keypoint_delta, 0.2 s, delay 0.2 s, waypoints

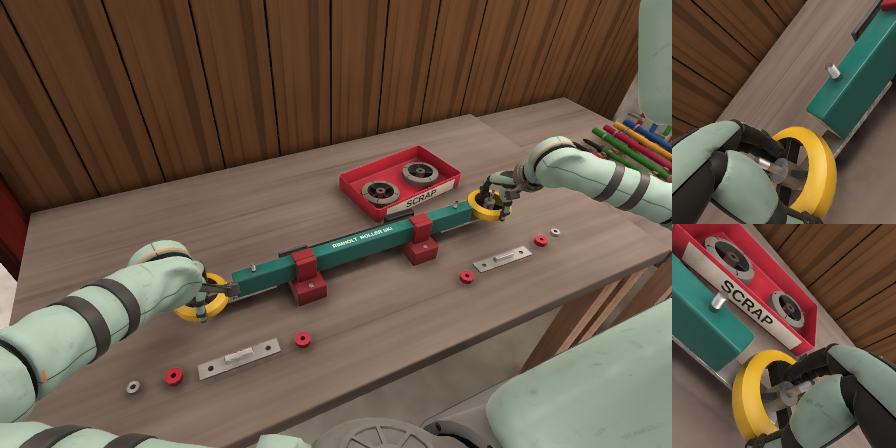R 359 566 680, 3 100 0, -33 1 95, 55, tips 13 6 105, 17 73 105, 4 74 106. L -232 566 419, -1 100 -2, 28 -1 -96, 55, tips 13 -5 105, 18 -72 105, 4 -73 105. Base. Camera 636, 0 67 74, 100 -1 0

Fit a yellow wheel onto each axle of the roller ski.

R500498499500500498498499506t500499500i500501500m500501500 L500497500501501496498501504t500501500i500499500m500499500 B500500500
